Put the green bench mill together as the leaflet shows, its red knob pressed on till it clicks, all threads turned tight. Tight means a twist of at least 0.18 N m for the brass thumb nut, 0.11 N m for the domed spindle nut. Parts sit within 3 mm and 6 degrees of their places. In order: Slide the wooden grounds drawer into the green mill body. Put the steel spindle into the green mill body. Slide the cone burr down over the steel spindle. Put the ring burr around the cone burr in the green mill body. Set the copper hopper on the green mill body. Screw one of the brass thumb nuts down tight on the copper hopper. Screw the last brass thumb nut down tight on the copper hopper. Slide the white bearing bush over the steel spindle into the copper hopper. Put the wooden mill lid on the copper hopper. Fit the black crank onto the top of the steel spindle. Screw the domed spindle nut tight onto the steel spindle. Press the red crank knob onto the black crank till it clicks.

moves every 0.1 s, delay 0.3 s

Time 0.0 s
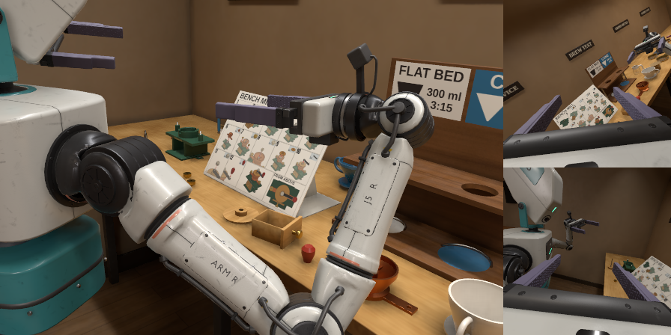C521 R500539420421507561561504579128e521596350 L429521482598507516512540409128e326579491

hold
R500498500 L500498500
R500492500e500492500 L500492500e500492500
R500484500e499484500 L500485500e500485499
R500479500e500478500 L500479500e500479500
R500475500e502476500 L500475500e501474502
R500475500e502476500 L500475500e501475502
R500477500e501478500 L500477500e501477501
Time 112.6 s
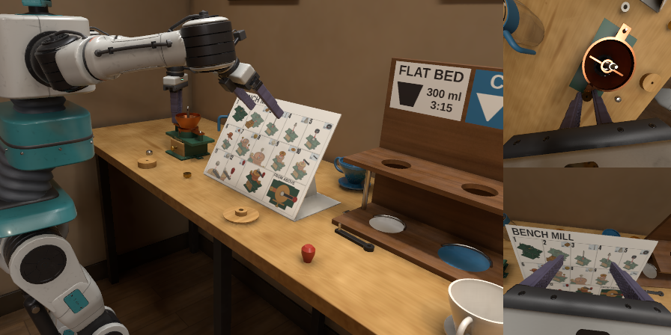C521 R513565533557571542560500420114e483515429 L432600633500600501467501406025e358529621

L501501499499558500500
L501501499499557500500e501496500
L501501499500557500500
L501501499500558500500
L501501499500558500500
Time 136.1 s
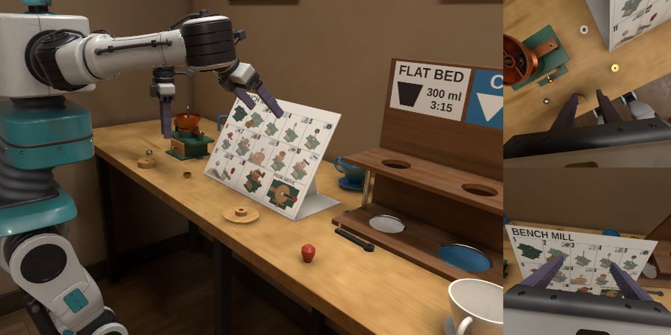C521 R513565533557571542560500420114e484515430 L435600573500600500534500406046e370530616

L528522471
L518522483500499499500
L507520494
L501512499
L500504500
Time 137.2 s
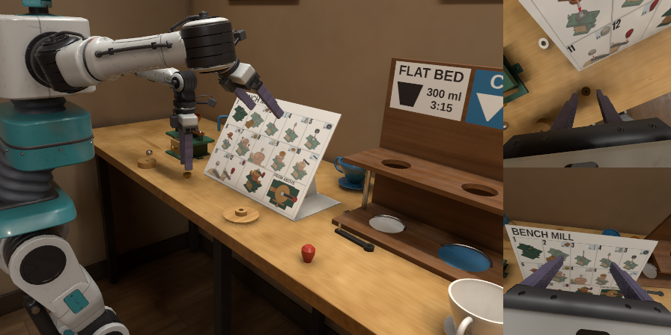C521 R513565533557571542560500420114e483515429 L452617554500600500538500407046e392541598

L500510500
hold
L500500500
hold
hold
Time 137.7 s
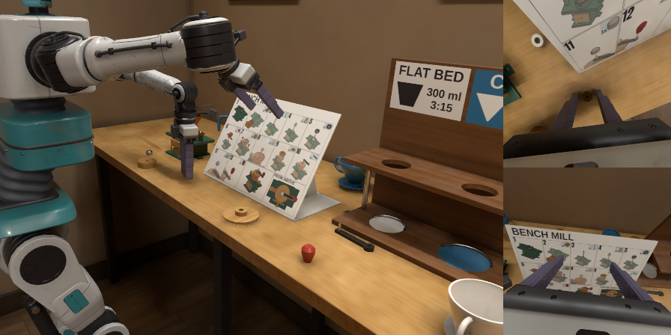C521 R513565533557571542560500420114e483515429 L453626555500600500538500407046e391545597

hold
L500500500500500500460
L500500500500500500460
L500500500500500500460
hold
L500500500499500500475
hold
L500500500500500500500
hold
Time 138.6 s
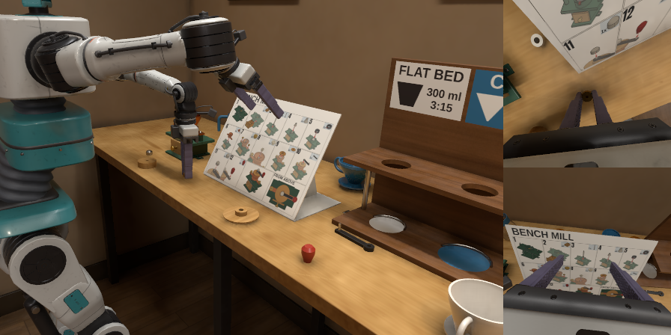C521 R513565533557571542560500420114e483515429 L453626555500600500538500407025e391545597

hold
L500485500
L500470504500498500500
L502463517500489500500
L503462530500479501500
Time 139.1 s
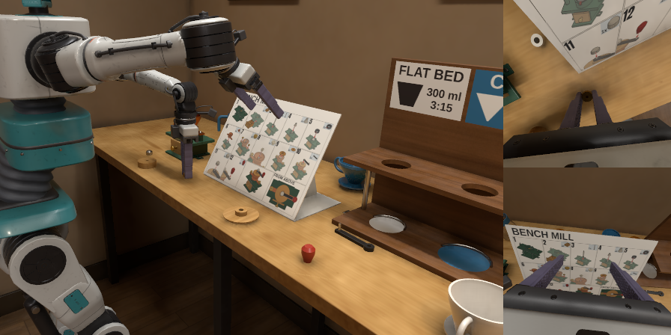C521 R513565533557571542560500420114e483515429 L453626555500600500538500407025e391545597

L505463540500473501500
L505465545500470500500
L505465547500469500500
L505465547500468500500
L505466546500468500500
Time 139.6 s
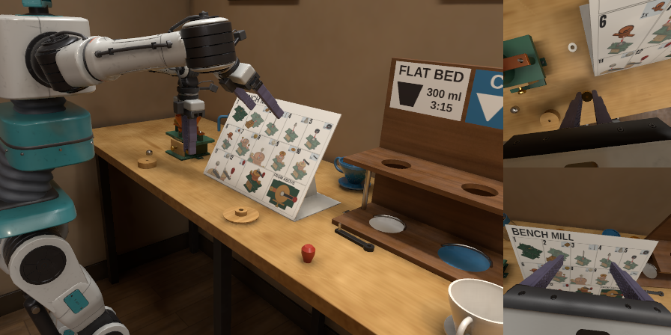C521 R513565533557571542560500420114e483515429 L454607567500600500562500421025e388536603

L505468545500470500500
L505478540501474500500
L504492531501479500500
L503509518501488500500
L501522507501495500500
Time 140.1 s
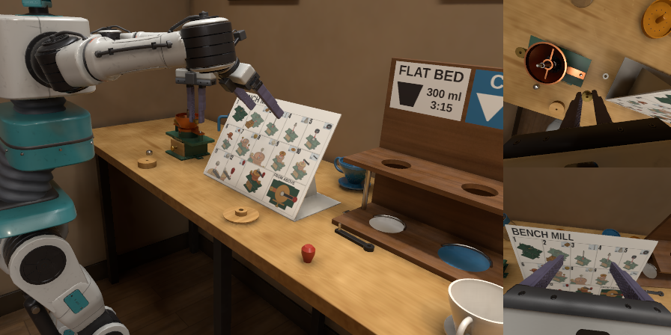C521 R513565533557571542560500420114e483515429 L457588593501600499596499470025e383526608

L500526501
L500523500500500500500
L500513500
L500504500
hold
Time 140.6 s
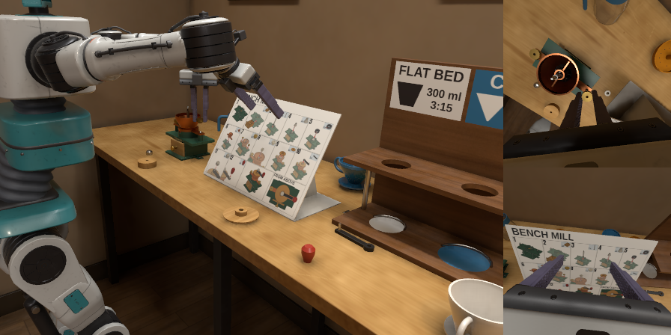C521 R513565533557571542560500420114e483515429 L458593602501600500600499492025e383528608

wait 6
L500501500
L500503500
L500505500
L500505500
L500505500
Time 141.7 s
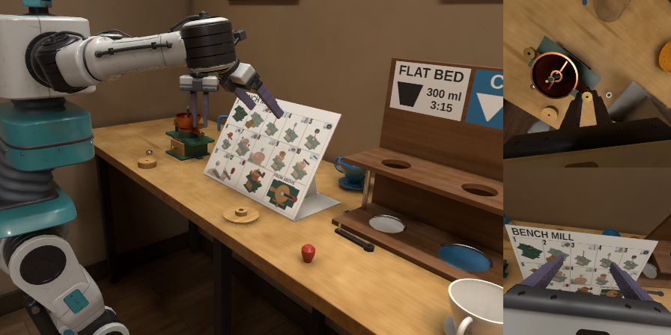C521 R513565533557571542560500420114e483515429 L458597602501600500600499491025e383530608

L500505500
L500505500
L499504500
hold
hold
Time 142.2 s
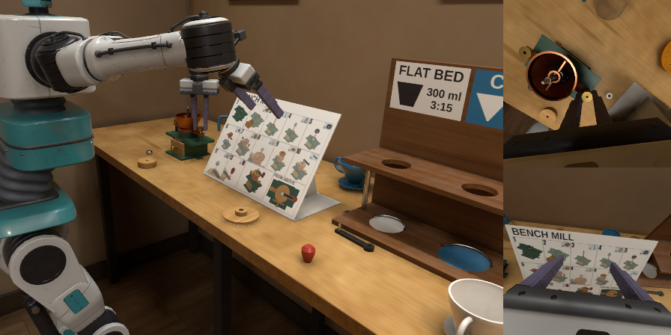C521 R513565533557571542560500420114e483515429 L458599602501600500600499491025e383532608

L500502500500523500500
L500502500500545500500
L500502500500553500500
L500502500500554500500
L500502499500554499500
L500502499500554499500
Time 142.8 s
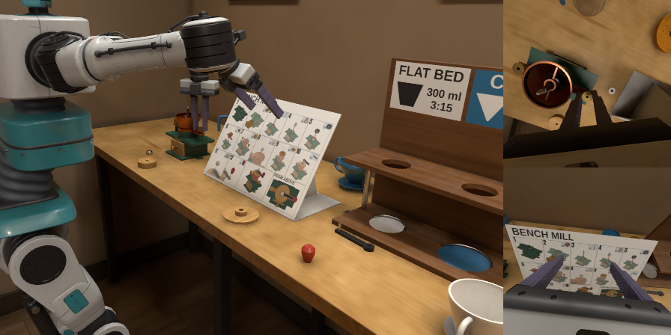C521 R513565533557571542560500420114e483515429 L458600602501600500591499459024e383532607

L500502499500554500500
L500502499500554500500
L499502499500554500500
L499502499500554500500
L499502499500554500500
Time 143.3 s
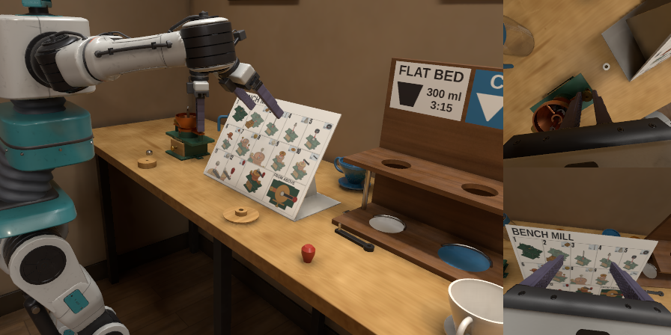C521 R513565533557571542560500420114e483515429 L458600602500600500514500401024e383531607

L499502499500554500500
L499502499500554500500
L499502499500554500500
L499503499500554500500
L499503499500554500500
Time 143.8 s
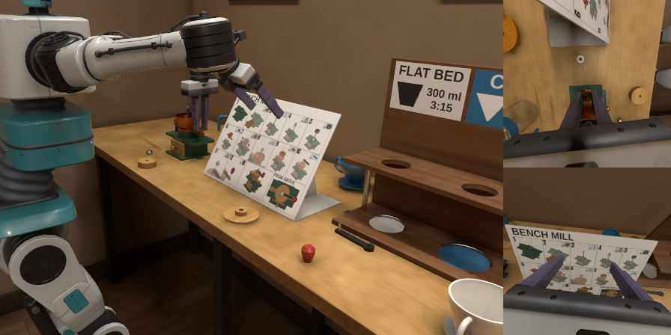C521 R513565533557571542560500420114e483515429 L458600602500600500423500436024e383531607

L499503499500555500500
L498503499500555500500
L498503500500554500500
L498503500500554500500
L499503500500554501500
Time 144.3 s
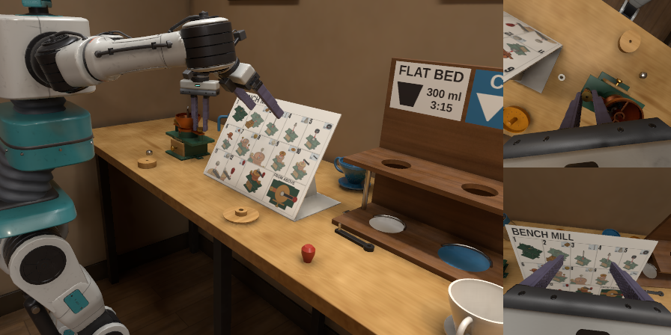C521 R513565533557571542560500420114e483515429 L458600602500600500405500532024e383531607

L499503500500550501500
L499503500500531500500
L498503500500511501500
hold
hold
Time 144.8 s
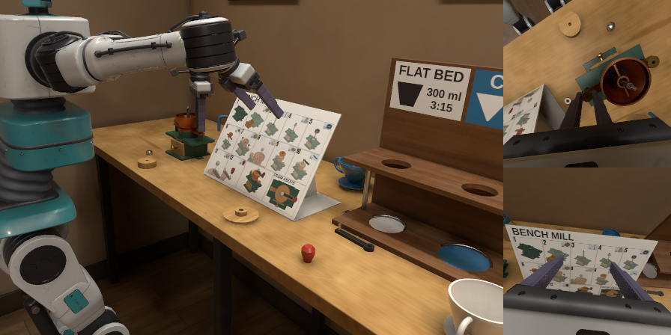C521 R513565533557571542560500420114e483515429 L458600602500600501475500597024e383531607

L500500500500500500500
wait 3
L500500500500500500510
L500500500500500500508
hold
hold
L500500500500499500500
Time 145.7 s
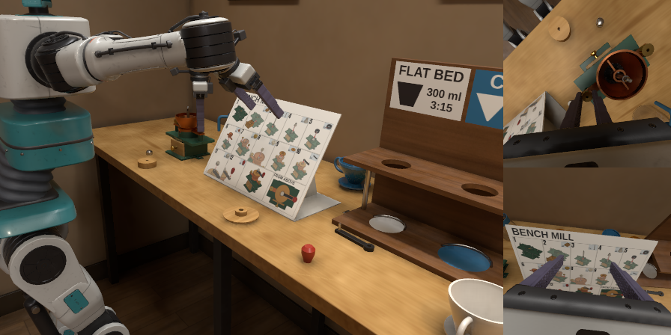C521 R513565533557571542560500420114e483515429 L458600602501600500484500599024e383531607

L499501500500481501500
L499502500500458501500
L499502500500446500500
L500501500500443500500
L500500500500442500500
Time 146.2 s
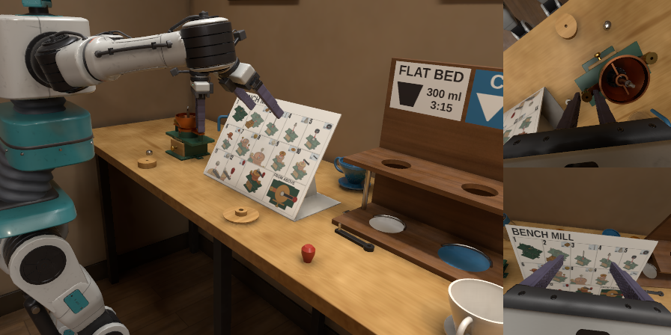C521 R513565533557571542560500420114e483515429 L458600602500600501464499593032e383531607

L500499499500443500500
L500499500500443500500
L500500500500443500500
L500500500500443500500
L500500500500443500500
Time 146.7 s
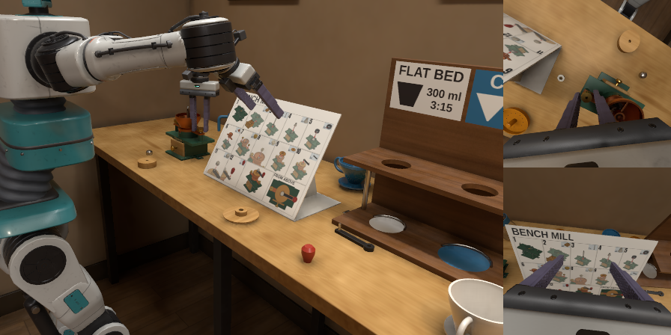C521 R513565533557571542560500420114e483515429 L458600602500600500401500512032e383531607

L500500500500442500500
L500500500500442500500
L500500500500443500500
L500500500500443500500
L500500500500443500500
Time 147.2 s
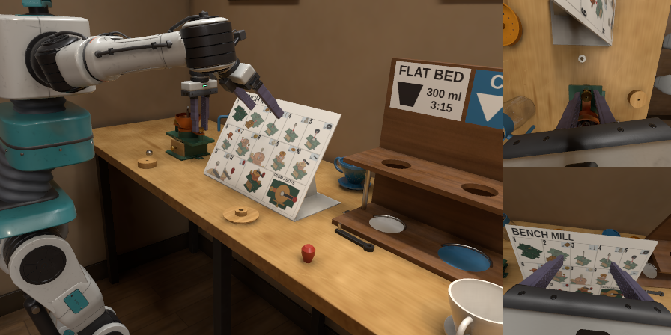C521 R513565533557571542560500420114e483515429 L458600602500600500444500417032e383532607

L500500500500443500500
L500500500500443500500
L500500500499443500500
L500500500499443500500
L500500500500443501500
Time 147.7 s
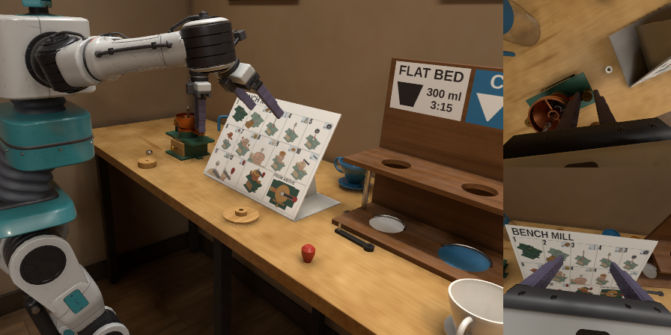C521 R513565533557571542560500420114e483515429 L458600602500600500547500412032e383532608

L500499500500443501500
L500499500500442500500
L500500500500442500500
L500500500500443501500
L500500500500443501500
